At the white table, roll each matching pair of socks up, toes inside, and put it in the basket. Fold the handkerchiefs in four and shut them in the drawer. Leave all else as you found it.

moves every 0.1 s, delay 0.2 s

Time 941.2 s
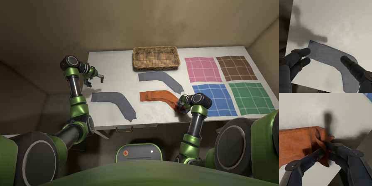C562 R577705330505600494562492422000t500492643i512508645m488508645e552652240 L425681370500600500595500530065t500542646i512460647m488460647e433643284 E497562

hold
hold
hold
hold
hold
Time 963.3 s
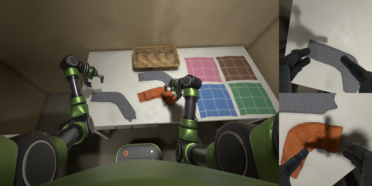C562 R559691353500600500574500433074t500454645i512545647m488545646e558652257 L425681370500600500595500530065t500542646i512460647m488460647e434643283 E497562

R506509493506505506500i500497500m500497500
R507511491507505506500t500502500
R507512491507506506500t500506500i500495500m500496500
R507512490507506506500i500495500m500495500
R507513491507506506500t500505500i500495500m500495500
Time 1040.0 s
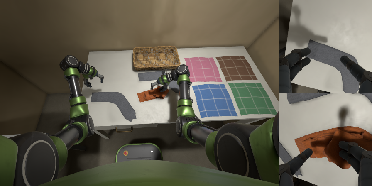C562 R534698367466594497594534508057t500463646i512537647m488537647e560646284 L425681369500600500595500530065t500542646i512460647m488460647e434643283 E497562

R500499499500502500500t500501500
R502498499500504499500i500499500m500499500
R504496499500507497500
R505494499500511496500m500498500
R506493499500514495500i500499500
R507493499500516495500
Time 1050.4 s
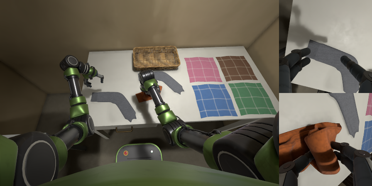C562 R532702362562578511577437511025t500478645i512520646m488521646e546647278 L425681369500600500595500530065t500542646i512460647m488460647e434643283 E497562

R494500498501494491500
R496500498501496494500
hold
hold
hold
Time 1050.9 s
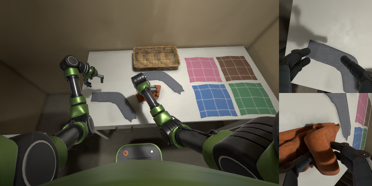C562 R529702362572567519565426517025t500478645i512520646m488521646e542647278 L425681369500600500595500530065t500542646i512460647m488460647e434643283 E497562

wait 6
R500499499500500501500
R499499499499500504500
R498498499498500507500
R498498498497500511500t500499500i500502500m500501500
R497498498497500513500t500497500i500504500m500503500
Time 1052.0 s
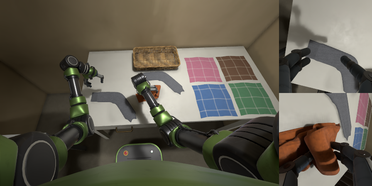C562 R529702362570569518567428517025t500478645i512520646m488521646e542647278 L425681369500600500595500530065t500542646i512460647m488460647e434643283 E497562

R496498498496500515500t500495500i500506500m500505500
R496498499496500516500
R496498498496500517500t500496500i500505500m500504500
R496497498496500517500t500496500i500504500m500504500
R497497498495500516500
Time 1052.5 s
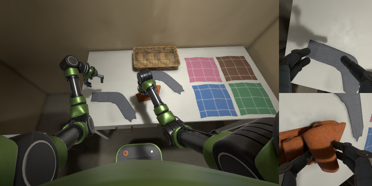C562 R526702362553583514581445521035t500473645i512525646m488526646e545647278 L425681369500600500595500530065t500542646i512460647m488460647e434643283 E497562

R497496498495500516500t500497500i500503500m500503500
R497496498496500516500
R497496498496500517500t500498500i500503500m500503500
R497497498496500517500t500498500m500502500
R497496499496500516500t500497500i500503500m500503500
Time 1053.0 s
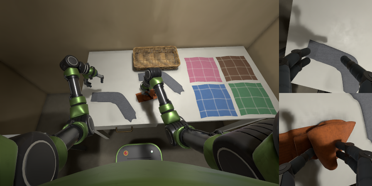C562 R524701361530595508592469524043t500469645i512529646m488530646e548648278 L425681369500600500595500530065t500542646i512460647m488460647e434643283 E497562

R497496498496500516500i500503500
R497496499496500516500t500497500i500504500m500503500
R497496498496500517500
R498496498495500516500t500496500i500504500m500504500
R498496498495500516500m500503500
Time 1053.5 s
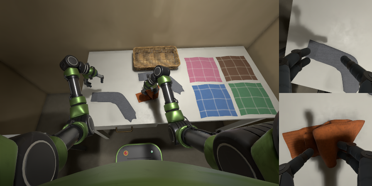C562 R522699360505600502597495526051t500466645i512534646m488533646e551648278 L425681369500600500595500530065t500542646i512460647m488460647e434643283 E497562

R498496499496500516500t500496500i500503500m500504500
R498496499496500516500
R497496498496500516500t500498500i500502500
R495496497496500514500
R493497497497500511500m500501500
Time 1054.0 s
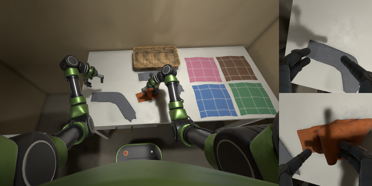C562 R520698360480598495595521525059t500461645i512537646m488538646e554647280 L425681369500600500595500530065t500542646i512460647m488460647e434643283 E497562

R491499497498500508500
R489500497499500505500
R490500497500500503500
R491500497500500502500
R494500497
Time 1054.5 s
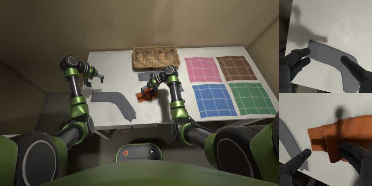C562 R516697359466594491591535524061t500461645i512538646m488539646e555647281 L425681369500600500595500530065t500542646i512460647m488460647e434643283 E497562

hold
hold
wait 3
R501497499500500499500t500498500i500502500m500501500
R501493500501501496500
R502490501502501494500t500496500i500504500m500504500
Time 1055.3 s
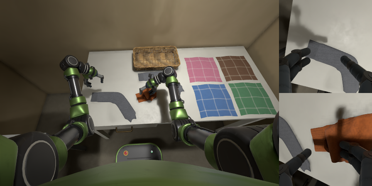C562 R514697358465593491590536524061t500461645i512538646m488539646e555647281 L425681369500600500595500530065t500542646i512460647m488460647e434643283 E497562

R503488502502501492500
R503488501502501492500t500496500i500504500m500504500
R504491501502501493500t500496500i500504500m500504500
R505495501501501496500i500504500m500504500
R505499501500501498500t500496500i500505500m500505500
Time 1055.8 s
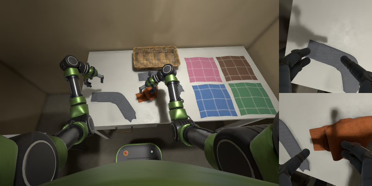C562 R515693359473596493593527523068t500456645i512542646m488542646e554647281 L425681369500600500595500530065t500542646i512460647m488460647e434643283 E497562

R505500501500501499500
R505501501t500495500i500505500m500505500
R505501501m500503500
R505501501500501500500t500494500i500505500m500505500
R505501501t500497500i500503500m500503500
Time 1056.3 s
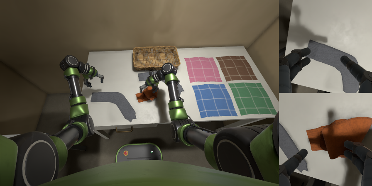C562 R517693360477597495595523522080t500451645i512548646m488548647e554647281 L425681369500600500595500530065t500542646i512460647m488460647e434643283 E497562

R505501501500501499500t500494500i500506500m500506500
R505501501501501499500t500497500i500504500m500504500
R505500501t500494500i500506500m500506500
R505500501500501500500t500497500i500503500m500503500
R506501501500501500500t500494500i500506500m500506500
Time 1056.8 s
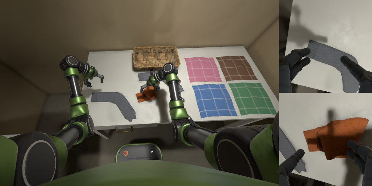C562 R519693361478597495595522521093t500444645i512555646m488555647e555647281 L425681369500600500595500530065t500542646i512460647m488460647e434643283 E497562

R506501501t500496500i500504500m500504500
R505501500t500494500i500506500m500506500
R505501500500501499500
R505501500t500494500i500506500m500506500
R505502501i500504500m500504500
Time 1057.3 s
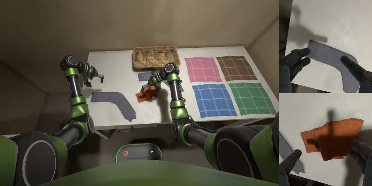C562 R521694362478597496595522520106t500437645i512561647m488561647e555647281 L425681369500600500595500530065t500542646i512460647m488460647e434643283 E497562

R504503501t500496500i500504500m500504500
R504506501500501500500
R504510500
R504514500
R503516500
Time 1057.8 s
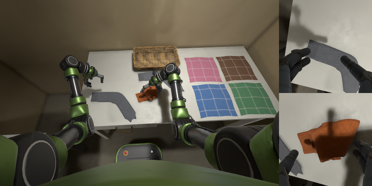C562 R523696362479598496596522519120t500431645i512568647m488568647e556647281 L425681369500600500595500530065t500542646i512460647m488460647e434643283 E497562

R502516500501500500500
R502514500
R502512500
hold
R501503499
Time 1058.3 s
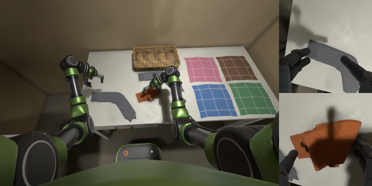C562 R524702363479598496596522518121t500430645i512568647m488568647e556647282 L425681369500600500595500530065t500542646i512460647m488460647e434643283 E497562

hold
hold
R500500499
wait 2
Rt500502500i500499500
Rt500501500
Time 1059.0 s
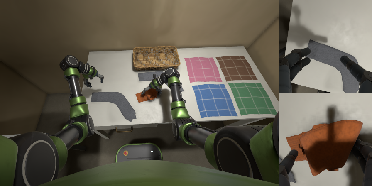C562 R525705363479598496596522518119t500432645i512568647m488568647e556647282 L425681369500600500595500530065t500542646i512460647m488460647e434643283 E497562

R501500499t500504501i500497501m500497501
R501501499500499500500t500503500i500497500m500497500
R501503499t500503500i500498500m500499500
R501503499500499500500t500505501i500496501m500497501
R501502499500499501500t500504500i500496500m500496500
R502503499t500504500
R502503499500499503500t500503499i500497499
R502503499t500503500i500496500m500495500
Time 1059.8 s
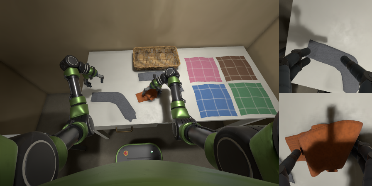C562 R525705363479598496596521519110t500437646i512563647m488565647e556647283 L425681370500600500595500530065t500542646i512460647m488460647e434643283 E497562

R501503499499500504500t500504500i500496500m500495500
R501503499499500504500t500505500i500495500m500494500
R501503499499500505500i500495500m500493501
R501503498499499505500t500504500i500494500m500493501
R501503498499499505500t500505500i500494500m500492501
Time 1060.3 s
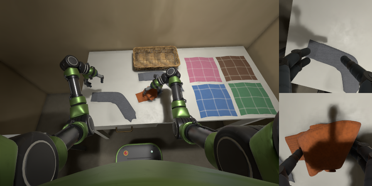C562 R526705363477597495595524519101t500443646i512559646m488562646e557647283 L425681370500600500595500530065t500542646i512460647m488460647e434643284 E497562

R501504498499500505500i500494500m500488501
R501504498499500506500t500504500i500494500m500491501
R501504498t500505500i500494501m500487502
R501504498499500506500i500494500m500490502
R500505498499500506500t500505500i500495500m500487502
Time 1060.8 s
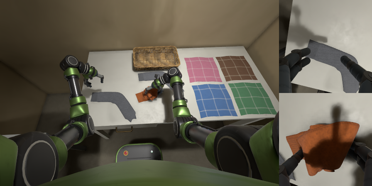C562 R527705364473596494594528519089t500449646i512551646m488559645e557646284 L425681370500600500595500530065t500542646i512460647m488460647e434643284 E497562

R500505498499500506500t500505500i500495500m500485502
R500506498499500506500t500505500i500495500m500484502
R501505498499500506500t500505500i500495500m500492501
R501504498499500505500t500505500i500495500m500494501
R500504497499500505500t500505500i500495500m500494501
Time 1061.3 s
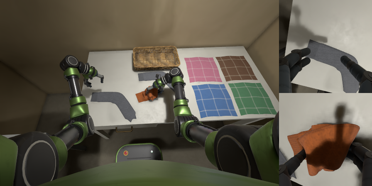C562 R528705364468595493593533519073t500455646i512544647m488547646e558646285 L425681370500600500595500530065t500542646i512460647m488460647e434643284 E497562

R500504497499500505500t500505500i500495500m500494501
R501504497499500505500t500505500i500495500m500495501
R501504498499500505500t500505500i500495501m500495501
R501503498499500505500t500505500i500495501m500495501
R501503498499500504500t500505500i500495500m500495501
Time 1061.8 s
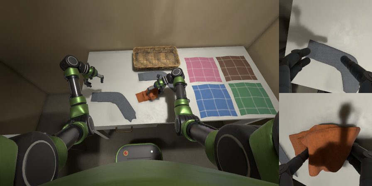C562 R528706364463593493591538519058t500462646i512537646m488538646e559645286 L425681370500600500595500530065t500542646i512460647m488460647e434643283 E497562

R501503498499500504500t500505500i500495500m500496501
R501503498499500504500t500505500i500495500m500496501
R501502498m500496500
R501502498500500503500t500504499m500498500
Rt500508498i500495499m500496499
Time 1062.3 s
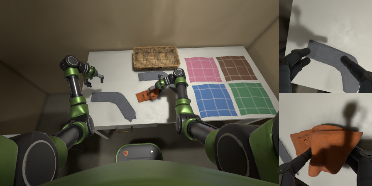C562 R529706363458590491588543518043t500469646i512529646m488530646e560645287 L425681370500600500595500530065t500542646i512460647m488460647e434643283 E497562

Rt500510497i500494499m500494499
Rt500508498
Rt500503500m500497500
hold
hold
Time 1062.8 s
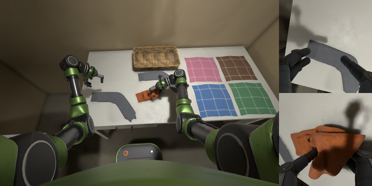C562 R529707363456589491587545518028t500478644i512523646m488524645e561645287 L425681369500600500595500530065t500542646i512460647m488460647e434643283 E497562

Rt500499501i500500501m500500501
Ri500501501
hold
R500499499500500499500
R499498499500500496500
R498497499501499493500
R498496499503499489500
R498495499504499486500
R497494498504500484500
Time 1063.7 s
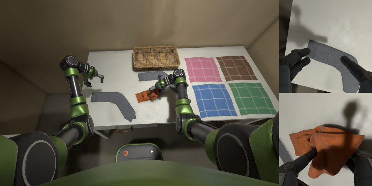C562 R529706363460591491589541519030t500477645i512523646m488524646e560645287 L425681369500600500595500530065t500542646i512460647m488460647e434643283 E497562

R497494498504500483500
R496494498504500483500
R496495498504499483500
R495495497504499483500
R495495497504499483500
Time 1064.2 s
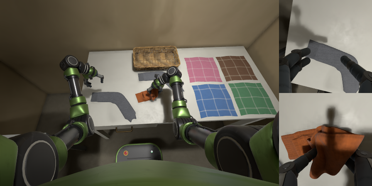C562 R528704363483598497596518521030t500477645i512523646m488524646e556647282 L425681369500600500595500530065t500542646i512460647m488460647e434643283 E497562

R494496497504499483500
R494496497504499483500
R493496497504499483500
R493496496504498483500
R493496496504498483500
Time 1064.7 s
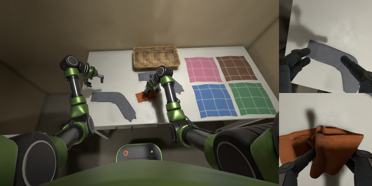C562 R526703362509600503597490523029t500477645i512523646m488524646e552648279 L425681369500600500595500530065t500542646i512460647m488460647e434643283 E497562

R493497496504499483500
R493497496505499483500
R493498496505499483500
R492498496505499483500
R491498496505499483500
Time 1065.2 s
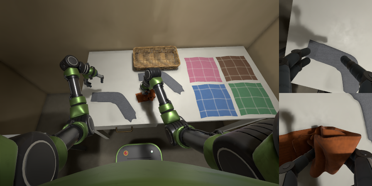C562 R524701361535593509590463524029t500477645i512523646m488524646e548648278 L425681369500600500595500530065t500542646i512460647m488460647e434643283 E497562

R491498496505498483500
R492499496505498483500
R492499496505499484500
R492499496505499485500
R493499497504499487500
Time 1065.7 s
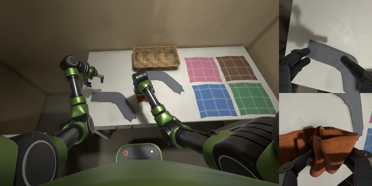C562 R520701360559579517576439522029t500477645i512523646m488524646e542647278 L425681369500600500595500530065t500542646i512460647m488460647e434643283 E497562

R495499497503499489500
R497499498502500493500
R499499498501500496500
hold
hold
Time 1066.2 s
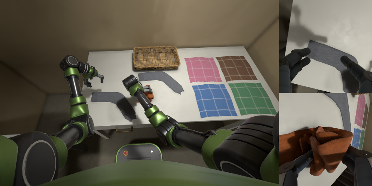C562 R518700359573565522562424518029t500477645i512523646m488524646e538646279 L425681369500600500595500530065t500542646i512460647m488460647e434643283 E497562

hold
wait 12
R501500499500500501500
R500499499500500502500
R499499499499500504500t500499500i500501500m500501500
R498498499498501507500t500497500i500502500m500502500
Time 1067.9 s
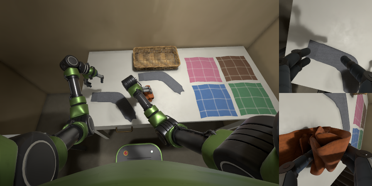C562 R518700359573564522562424518029t500477645i512523646m488524646e537646279 L425681369500600500595500530065t500542646i512460647m488460647e434643283 E497562

R498498499497501511500t500496500i500503500m500503500
R497498499496501514500t500496500i500503500
R496498499495501516500
R496497498495502516500i500502500m500501500
R496497498495502516500
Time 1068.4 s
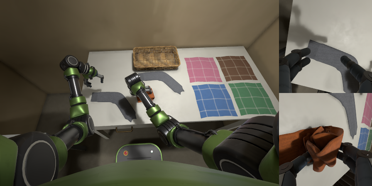C562 R516700359563575519572434521036t500473645i512526647m488527647e539646278 L425681369500600500595500530065t500542646i512460647m488460647e434643283 E497562

R496497498496501517500t500498500i500502500m500502500
R496497498496501517500
R496497498496500517500t500497500i500502500m500503500
R496497499496500517500i500502500
R496497498495500517500t500497500i500503500m500503500
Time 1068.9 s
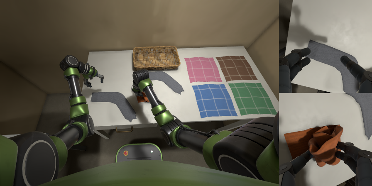C562 R513699358542590511587457523041t500470645i512528647m488528647e543647278 L425681369500600500595500530065t500542646i512460647m488460647e434643283 E497562

R496497498495500517500t500498500m500502500
R497497498495500517500t500497500i500503500m500503500
R497497498496500517500m500502500
R497497498496500516500t500497500i500503500m500503500
R498496498496500516500
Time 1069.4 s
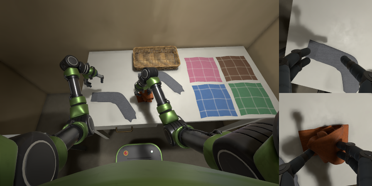C562 R511698357517599504595483526048t500467645i512532647m488532647e547648278 L425681369500600500595500530065t500542646i512460647m488460647e434643283 E497562

R498496498496500517500t500497500i500503500m500503500
R498496499495500517500
R498497499495500517500t500497500i500503500m500503500
R498496499496500516500
R497497498496500516500t500498500i500503500m500502500
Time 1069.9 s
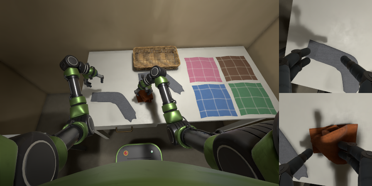C562 R509697357491600497596510526054t500463645i512535647m488535647e550648278 L425681369500600500595500530065t500542646i512460647m488460647e434643283 E497562

R496497497496500515500i500502500
R494498497497500513500m500501500
R492499497497500510500
R490500496498500507500
R488500496499500505500
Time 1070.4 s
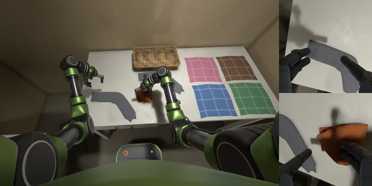C562 R506696356468594492591533524059t500461645i512538647m488537646e552648279 L425681369500600500595500530065t500542646i512460647m488460647e434643283 E497562

R487501495499500504500
R489501496499500504500
R491501497
R495500498500500502500
R497499498
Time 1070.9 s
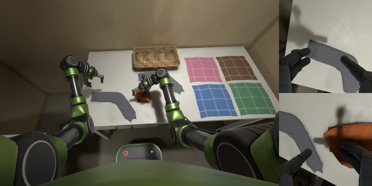C562 R500696355461592489588540524059t500461645i512538647m488538646e552648279 L425681369500600500595500530065t500542646i512460647m488460647e434643283 E497562

hold
hold
hold
hold
hold
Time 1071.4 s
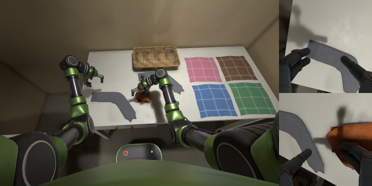C562 R499696354460591490588541524059t500461645i512538647m488538646e552648279 L425681369500600500595500530065t500542646i512460647m488460647e434643283 E497562

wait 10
R501498499500500499500t500498500i500502500m500502500
R502495499501500496500
R503492499502499493500t500496500i500504500m500504500
R503489499503498490500
R504487500503498488500t500496500i500504500m500504500
R505489500503498489500t500496500i500504500m500504500
R506492499502498492500t500496500m500504500
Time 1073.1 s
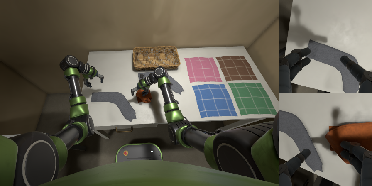C562 R500693354469595491591532526066t500458645i512541647m488541646e551648279 L425681369500600500595500530065t500542646i512460647m488460647e434643283 E497562

R506497499502498495500t500495500i500505500m500505500
R506499500501498497500
R506501500t500495500i500505500m500505500
R507502499500499499500
R507502499500499499500t500495500i500505500m500505500
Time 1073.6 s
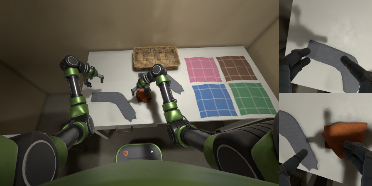C562 R503691355479598493593522529078t500452645i512547647m488547647e550648279 L425681369500600500595500530065t500542646i512460647m488460647e434643283 E497562

R506502499501499499500
R506502500501499499500t500495500i500506500m500505500
R506502500i500504500
R506502500500498499500t500495500i500506500m500506500
R506501499i500503500m500504500
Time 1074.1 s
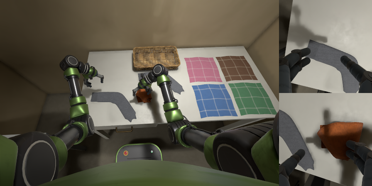C562 R506692355481598494593520531090t500446645i512553647m488553647e551648279 L425681369500600500595500530065t500542646i512460647m488460647e434643283 E497562

R506501499t500494500i500505500m500506500
R506502499500499499500t500496500m500504500
R506502499501499499500t500495500i500506500m500506500
R506502500501499499500m500504500
R506502500t500495500i500505500m500505500
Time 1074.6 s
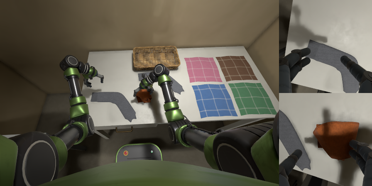C562 R508693355482598493592519533103t500439645i512559647m488560647e551648280 L425681369500600500595500530065t500542646i512460647m488460647e434643283 E497562

R506503500500499499500t500496500i500504500
R506506499500499500500m500503500
R505509499t500498500
R505513499500499501500i500501500
R504515499500499501500
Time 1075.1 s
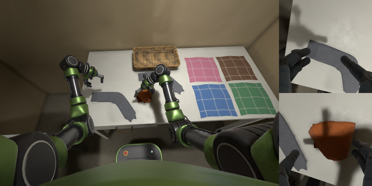C562 R511695355483598494592518534116t500433645i512566647m488566647e552648280 L425681369500600500595500530065t500542646i512460647m488460647e434643283 E497562

R504516499499500502500
R503516500
R503514500
R503511500500500501500
R502507499
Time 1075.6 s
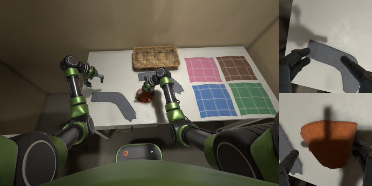C562 R512702355481598493592521535117t500432645i512567647m488566647e552648280 L425681369500600500595500530065t500542646i512460647m488460647e434643283 E497562

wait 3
Rt500501500
Ri500499500
Rt500502500i500498500m500498500
R501500500t500504501i500497501m500497501
R501501500t500503500i500498500m500497500
R501502500m500499500
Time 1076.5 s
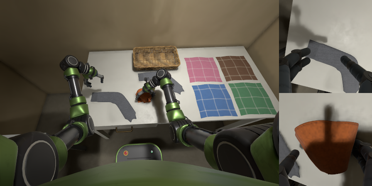C562 R513705355480598493591521535115t500433645i512566647m488566647e553647280 L425681369500600500595500530065t500542646i512460647m488460647e434643283 E497562

R501502500500500501500t500505501i500496501m500497501
R501502500t500503500i500496500m500496500
R502503500499500502500t500504500
Rt500503499
R501503499499499503500t500504500i500496500m500496500
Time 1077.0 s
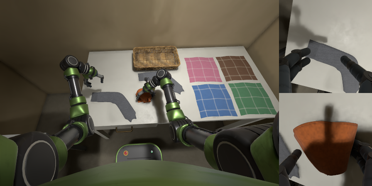C562 R513705356480598493591521534107t500439646i512563647m488563647e553647281 L425681370500600500595500530065t500542646i512460647m488460647e434643283 E497562

R501503499499499504500t500504500i500495500m500495500
R501503499498500505500t500505500i500495500m500495500
R501503500498500505500i500494501m500494501
R501503499498500505500t500504500i500490501m500493501
R501504499498499505500t500505500i500493501m500493501
